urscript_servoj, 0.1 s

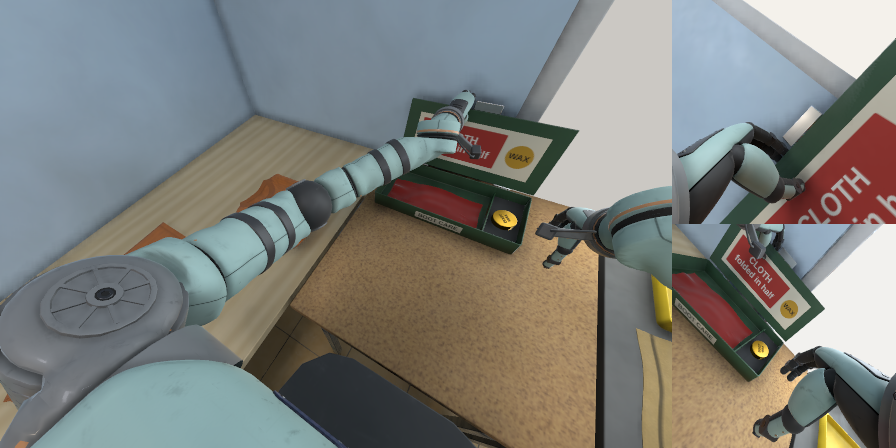R joints 58 47 -40 119 78 -120 104, 514 -144 151, 0 0 -100, 100 -2 0, 63, tips 13 1 105, 18 76 105, 3 77 105. L joints 68 19 -34 59 -7 -45 76, 788 88 196, 72 -2 -70, -70 2 -72, 28, tips 13 -19 105, 17 -60 106, 4 -60 105. Torso joints 214. Base. Camera 146 41 548, 48 36 -80, 51 -86 -8
servoj([1.0098, 0.8122, -0.6926, 2.0762, 1.3690, -2.0935, 1.8229]) # right
rq_move(57) # right
set_thumb([0.013, 0.001, 0.105]) # right
set_index([0.018, 0.076, 0.105]) # right
set_middle([0.003, 0.077, 0.105]) # right
servoj([1.1844, 0.3326, -0.5942, 1.0327, -0.1237, -0.7781, 1.3181]) # left
rq_move(166) # left
set_thumb([0.013, -0.019, 0.105]) # left
set_index([0.017, -0.060, 0.106]) # left
set_middle([0.004, -0.060, 0.105]) # left
set_torso([0.214])
set_base([0.000, 0.000, 0.0000])

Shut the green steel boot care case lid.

rq_move(55) # right
set_index([0.018, 0.077, 0.105]) # right
servoj([1.1814, 0.3337, -0.5935, 1.0384, -0.1224, -0.7814, 1.3175]) # left
rq_move(169) # left
set_thumb([0.013, -0.021, 0.105]) # left
set_middle([0.004, -0.058, 0.105]) # left
set_base([0.000, 0.000, 0.0001])
